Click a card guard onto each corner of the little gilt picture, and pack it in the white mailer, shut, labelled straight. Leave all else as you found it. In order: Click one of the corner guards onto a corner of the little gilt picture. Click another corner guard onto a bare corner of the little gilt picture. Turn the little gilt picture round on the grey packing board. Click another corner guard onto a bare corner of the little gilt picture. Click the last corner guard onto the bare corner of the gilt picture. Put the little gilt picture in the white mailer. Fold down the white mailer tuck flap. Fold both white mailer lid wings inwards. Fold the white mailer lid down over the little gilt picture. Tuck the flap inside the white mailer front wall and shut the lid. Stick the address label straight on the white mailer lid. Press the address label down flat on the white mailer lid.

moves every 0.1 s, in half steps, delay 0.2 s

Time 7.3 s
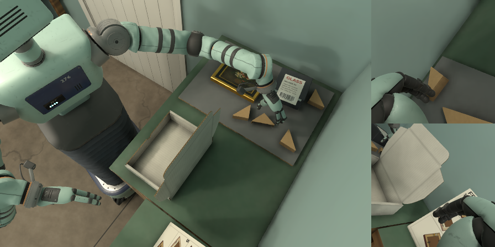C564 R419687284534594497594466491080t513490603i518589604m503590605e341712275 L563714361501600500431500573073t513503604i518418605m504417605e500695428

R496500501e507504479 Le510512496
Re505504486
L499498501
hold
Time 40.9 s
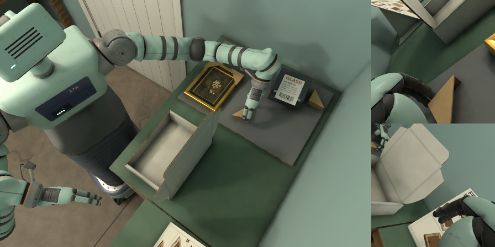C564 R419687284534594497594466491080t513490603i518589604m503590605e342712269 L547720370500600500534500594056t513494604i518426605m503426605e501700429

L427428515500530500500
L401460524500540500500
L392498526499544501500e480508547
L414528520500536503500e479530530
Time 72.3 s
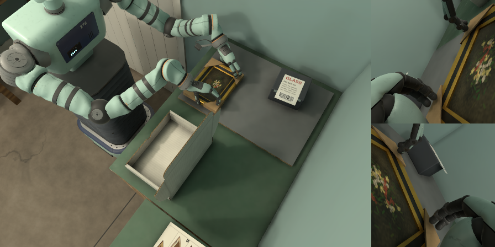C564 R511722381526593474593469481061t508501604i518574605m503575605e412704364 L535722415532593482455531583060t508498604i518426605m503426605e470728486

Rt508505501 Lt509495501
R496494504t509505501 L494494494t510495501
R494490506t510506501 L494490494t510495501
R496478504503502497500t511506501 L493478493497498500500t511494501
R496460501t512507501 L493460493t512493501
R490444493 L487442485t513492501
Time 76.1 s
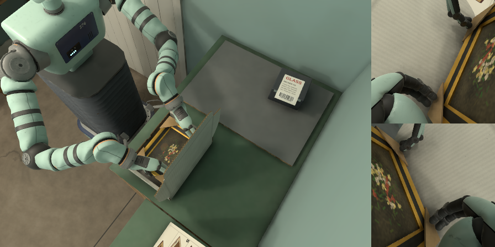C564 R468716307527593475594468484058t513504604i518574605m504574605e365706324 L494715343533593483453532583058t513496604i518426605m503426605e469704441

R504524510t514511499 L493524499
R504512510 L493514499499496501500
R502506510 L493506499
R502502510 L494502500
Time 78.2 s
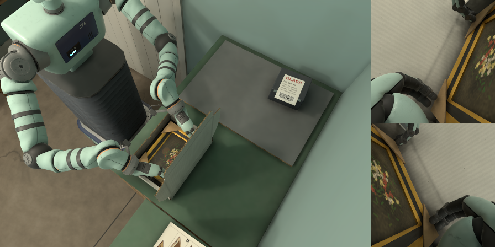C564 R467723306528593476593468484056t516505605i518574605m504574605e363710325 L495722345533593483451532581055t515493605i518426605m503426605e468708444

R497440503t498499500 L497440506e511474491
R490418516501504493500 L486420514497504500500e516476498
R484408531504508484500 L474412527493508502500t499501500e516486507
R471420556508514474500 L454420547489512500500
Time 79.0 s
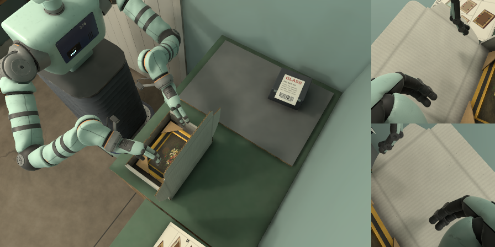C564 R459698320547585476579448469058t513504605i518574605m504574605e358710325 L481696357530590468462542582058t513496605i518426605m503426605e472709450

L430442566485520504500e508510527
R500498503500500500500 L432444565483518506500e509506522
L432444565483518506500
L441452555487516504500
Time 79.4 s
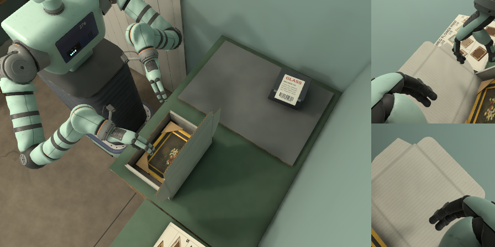C564 R457696324552582476574443465058t513504605i518574605m504574605e357713326 L466683371521585453473552581058t513496605i518426605m503426605e474712455

L457464542492512503500
L476480524494508503500
hold
hold
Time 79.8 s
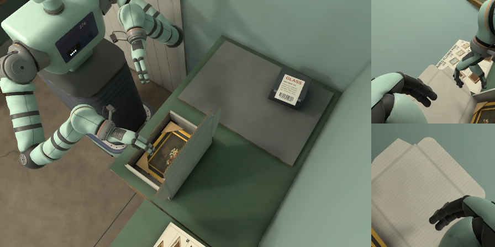C564 R457696324552582476574443465058t513504605i518574605m504574605e357713326 L456676380515582444479558579058t513496605i518426605m503426605e475711456

L499496501
hold
hold
R499496504 L499498504
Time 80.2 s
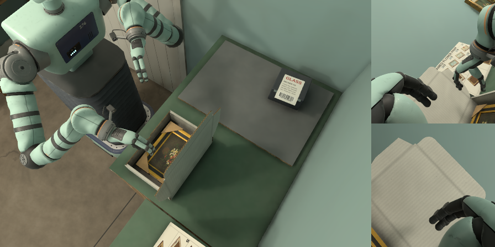C564 R457696324552582476574443465058t513504605i518574605m504574605e357713326 L456676380514582444479557579058t513496605i518426605m503426605e475711456

R500496506 L500498506
hold
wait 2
R500492503 L499492504e503492506
R499476504499500499500e503488508 L497478506e514464520
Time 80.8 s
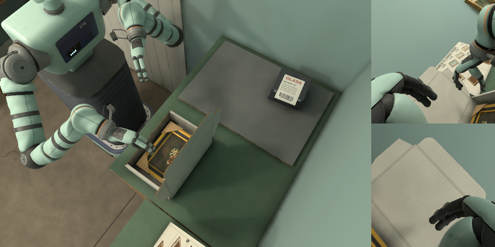C564 R458696324552582476574443465058t513504605i518574605m504574605e358713326 L456676380514582444479557579058t513496605i518426605m503426605e475711457

R496458504e502474516 L494460506499500499500e519436535
R496446504e500460517 L494448506e516420538
R497442506e503456517 L497442506e513416535
R499452504e502460516 L500450503500500500500e506430531
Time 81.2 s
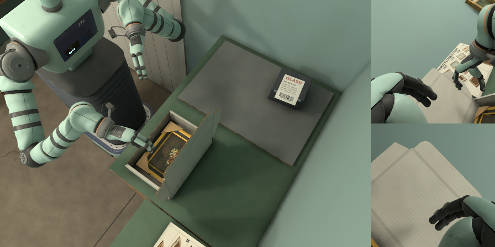C564 R457689324552581475574442465058t513504605i518574605m504574605e358708329 L455670380515581444479558579058t513496605i518426605m503426605e479698462

R500462500e499462516 L501460501e499442527
R501464499e499464516 L503464500e499444527
R500466500e500466517 L500466500e499444527
R500476503e497472520 L500476500501500501500e496452527
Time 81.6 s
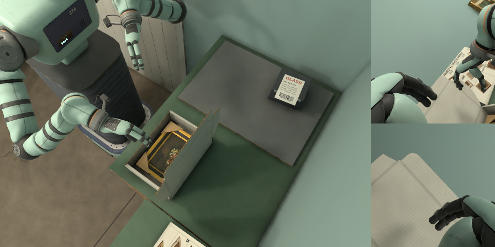C564 R457679325552582475574442465058t513504605i518574605m504574605e358699332 L455659381515581444479558579058t513496605i518426605m503426605e479683469

R500490503e499486516 L501490501e499472521
R500500500e502500507 Le500490511
hold
hold
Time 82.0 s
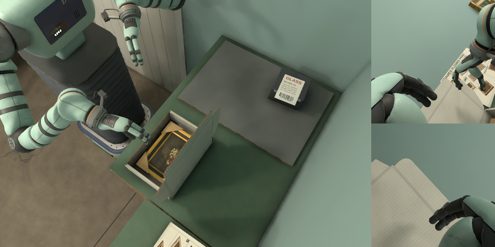C564 R457676325552582475574442465058t513504605i518574605m504574605e357695335 L456656381515582445479557579058t513496605i518426605m503426605e479676473

R499494501500500500500
R496492504
B503493500
B508481500
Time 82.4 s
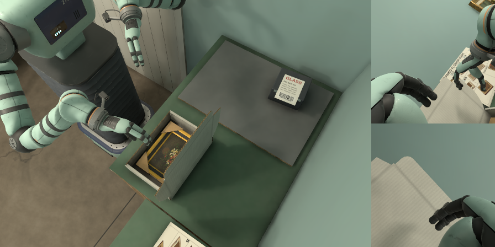C564 R458676324552582475574442465058t513504605i518574605m504574605e357695335 L456656380515582445479557579058t513496605i518426605m503426605e479676473

B513468500
B517458500
B521450499
R496498496 B523446499
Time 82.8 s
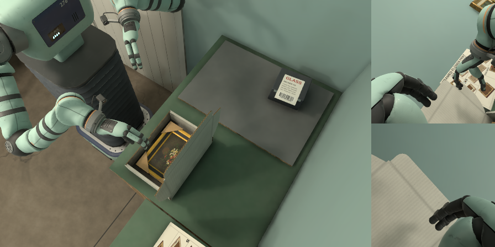C564 R456675315552582475574442465058t513504605i518574605m504574605e354695321 L454656371514582444479558579058t513496605i518426605m503426605e476676459

B522447500
B520451500
B518457500
B514466500
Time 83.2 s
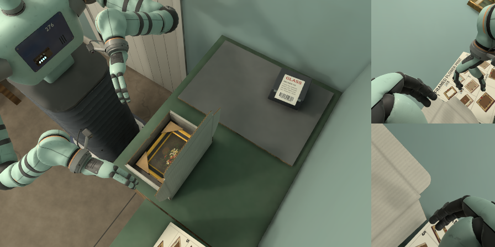C564 R449676288552582476574443465058t513504605i518574605m504574605e348695297 L448656344515582445479557580058t513496605i518426605m503426605e471676435

B509478499
hold
hold
hold
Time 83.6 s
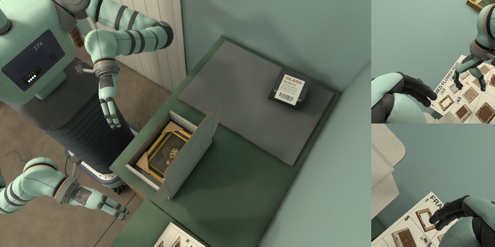C564 R446676274552582476574442465058t513504605i518574605m504574605e346695286 L444656329515582445479557580058t513496605i518426605m503426605e468676424

hold
hold
hold
hold
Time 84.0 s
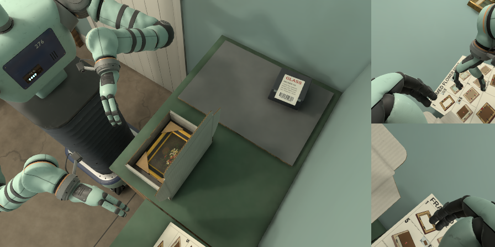C564 R446675276552582475574442465058t513504605i518574605m504574605e346695286 L445655332514582444479558579058t513496605i518426605m503426605e468676424

hold
L499496507
hold
L503498503499498499500
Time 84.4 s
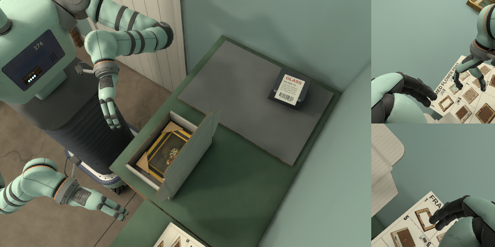C564 R446676275552582475574442465058t513504605i518574605m504574605e346695286 L445656331514582445479557579058t513496605i518426605m503426605e468676424

L525502502491492497500
L552508503483486495500
L578514506474478492500
L595518508470474488500
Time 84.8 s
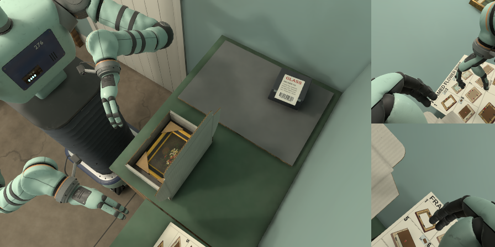C564 R446676275552582475574442465058t513504605i518574605m504574605e346695286 L449656331518579442477561576058t513496605i518426605m503426605e467680427

L601518508470472485500
L601518505469470484500
L598518503469470484500
L593518504471472481500
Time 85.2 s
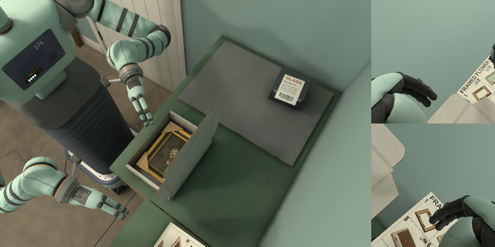C564 R446676276552582475574442465058t513504605i518574605m504574605e346695286 L471660332537563431470578555058t513496605i518426605m503426605e462694436

L576516504477476483500e469538498
L555512503484482488500
L528504502491490492500
hold
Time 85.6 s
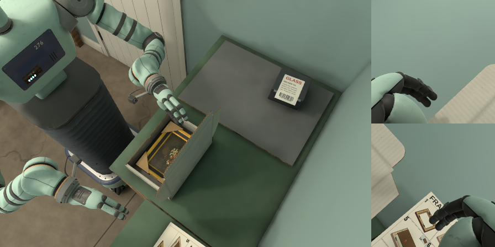C564 R446676275552582475574442465058t513504605i518574605m504574605e346695286 L490664333557544430472590534058t513496605i518426605m503426605e455702436

L499496501
hold
hold
hold
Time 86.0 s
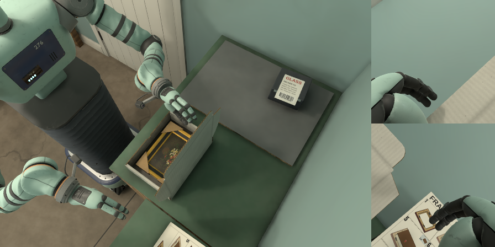C564 R446676275552582475574442465058t513504605i518574605m504574605e346695286 L493664333560541431474591531058t513496605i518426605m503426605e454703435

hold
L497496500
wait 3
R483496512 L496496496500486500500
R468496519 L491496492500472500500
R462498519500502500500 L489496489499468499500
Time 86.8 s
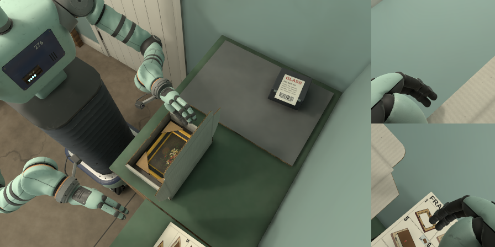C564 R446676276552582475574442465058t513504605i518574605m504574605e345696286 L493664332561541432473591531058t513496605i518426605m503426605e453704433

R468498516 L490496490499472499500
R482496510 L493496496499482501500
hold
hold
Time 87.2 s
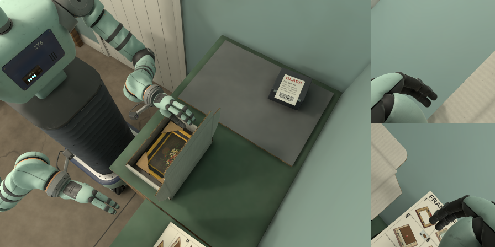C564 R439676279552582475573442464058t513504605i518574605m504574605e341698287 L491664330574540446467592524058t513496605i518426605m503426605e445708421

hold
hold
R506494503493484504500 L524498484
R514492503486464509500 L546500467500500497500
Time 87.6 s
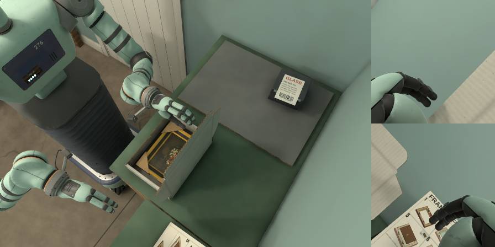C564 R439676279552582475574442464058t513504605i518574605m504574605e341697287 L492664330574541447466591523058t513496605i518426605m503426605e444708421

R518492501482452510500 L542516471496500493500e514484491
R521492501479444510500 L527530484491500486500
R523488502478440509500e498446470 L514524494484500479500
R523486502475438506500e512454479 L507516498481500473500
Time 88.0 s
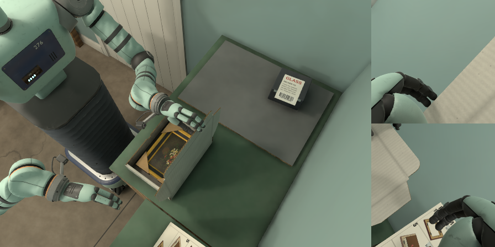C564 R442675280553583480583445493058t513504605i518574605m504574605e337687279 L500667324576536446470593521058t513496605i518426605m503426605e446706419

R524488504473438502500e525466488 L504520499481502473500
R525490502476440499500e540476497 L500524500485502478500
R527490501476440496500e552484503 L489526509i500506501
R528490500476440493500e564486509 L478526517503500503500i500510501
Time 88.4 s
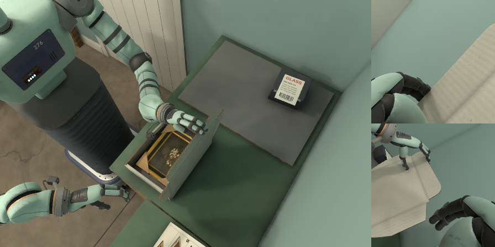C564 R447673280556582489577452542058t513504605i518574605m504574605e342679277 L501670324581515443488599508060t512494605i518419604m503424605e444708420

R527490501476438490500 L472526523507500513500t501500499i500510502m500502500
R525490502476440488500 L472526523512500517500t501491499i500516503m500507500
R527490501477442486500 L476528522516500521500t501481499i500524504m500512501
R527492498479444485500 L479530519519500524500t502473496i499531503m501517500
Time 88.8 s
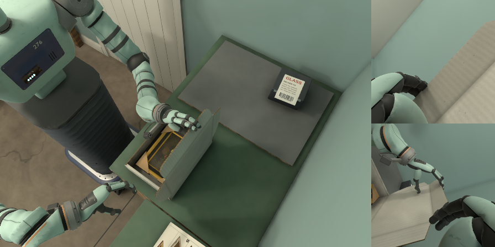C564 R453671281563577503545460579058t513504605i518574605m504574605e357675279 L495673328580518443485598510069t513495604i518409602m503416604e439713424

R521494498483454486500 L485526516519500527500t500509500i500513502m501508500
R513494501489466489500 L487520513520500528500t499517501i500505500m500504500
R506494503494482494500 L485514513517500522500m500505500
L480502514513500515500i500511501m500510501e507496504
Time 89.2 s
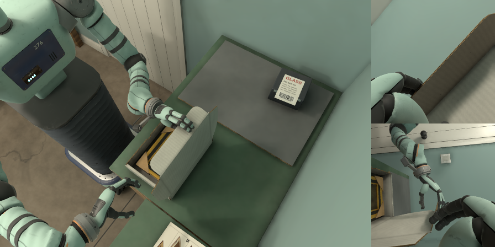C564 R458670281568571519506469595058t513504605i518574605m504574605e371665284 L490678331575539446468592522049t514482604i518421605m504421605e436716425

L465480527i500513502m500512501e510496510
L454460542507504504500i500514501m500512500e509500517
L474456553513524490500e548482566
L502466558521548476500m500501500e598440629
